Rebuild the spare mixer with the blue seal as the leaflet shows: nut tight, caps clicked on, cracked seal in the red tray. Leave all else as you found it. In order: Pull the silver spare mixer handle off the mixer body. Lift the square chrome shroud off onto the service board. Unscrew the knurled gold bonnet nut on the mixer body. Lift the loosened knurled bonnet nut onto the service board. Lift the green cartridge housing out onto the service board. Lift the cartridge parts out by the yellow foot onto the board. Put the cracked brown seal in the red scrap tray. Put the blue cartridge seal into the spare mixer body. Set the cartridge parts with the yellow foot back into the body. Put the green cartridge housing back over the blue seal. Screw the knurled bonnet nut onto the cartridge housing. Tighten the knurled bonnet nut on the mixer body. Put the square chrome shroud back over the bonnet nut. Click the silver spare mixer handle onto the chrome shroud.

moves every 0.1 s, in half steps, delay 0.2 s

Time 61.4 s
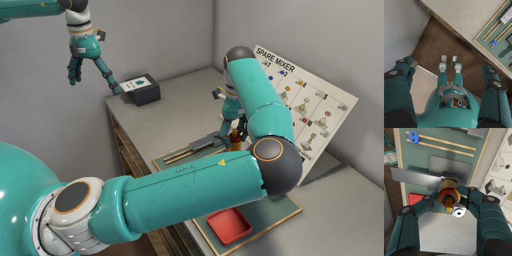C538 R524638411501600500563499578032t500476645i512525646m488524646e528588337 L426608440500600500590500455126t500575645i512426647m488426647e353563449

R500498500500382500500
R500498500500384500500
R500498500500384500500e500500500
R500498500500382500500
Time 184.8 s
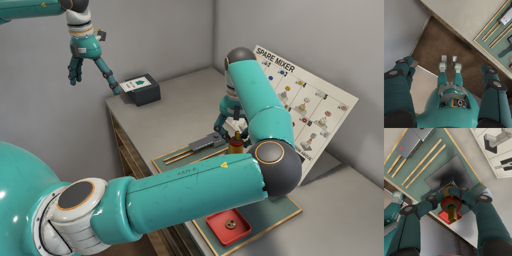C538 R524640413500600501598500483018t500484643i512507642m488531647e529591338 L426608441500600500590500455126t500575645i512426647m488426647e353563449

R494500489499514502500t500525487i500501502m500457482
R494500489497510501500
hold
hold
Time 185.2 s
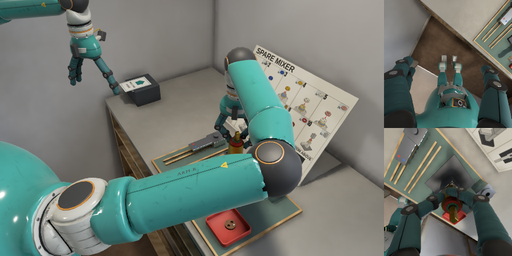C538 R524639413501600501596499473015t500486642i512504641m488532647e529591338 L426608441500600500590500455126t500575645i512426647m488426647e353563449

Rt500518491m500466488
Rt500506498m500488498
Rt500499500m500501500
Rt500498500i500502500m500501500
Rt500497500i500503500m500502500
Rt500496500i500505500m500502500
Rt500486501i500525503m500507499
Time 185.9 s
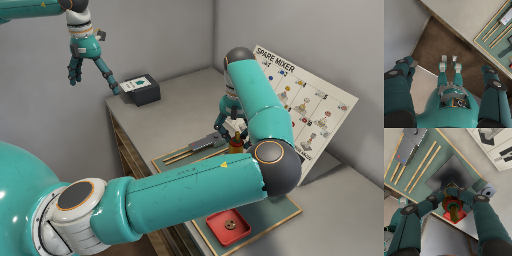C538 R524639413501600500596499472019t500484643i512505642m488536647e529591338 L426608441500600500590500455126t500575645i512426647m488426647e353563449

Rt500486502i500531504m500507499
Rt500488502i500535504
Ri500529502m500500499
Ri500508501m500495500
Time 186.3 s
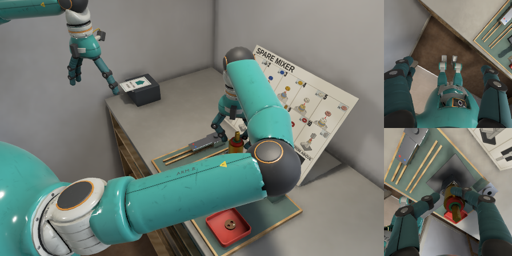C538 R523639413500600500596500472040t500473644i512519644m488542647e529591339 L426608441500600500590500455126t500575645i512426647m488426647e353563449

Ri500495500m500493500
Rt500499500i500490500m500492500
Ri500492500m500493500
hold
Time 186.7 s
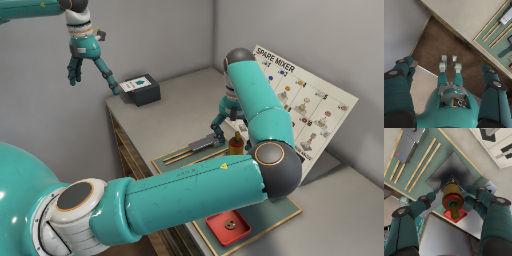C538 R524639412500600500596500471056t500467645i512541646m488540647e529591338 L426608440500600500589500455126t500575645i512426647m488426647e353563449

R499496502m500495500
R499480502m500495500
R497458501m500494500
R498434499
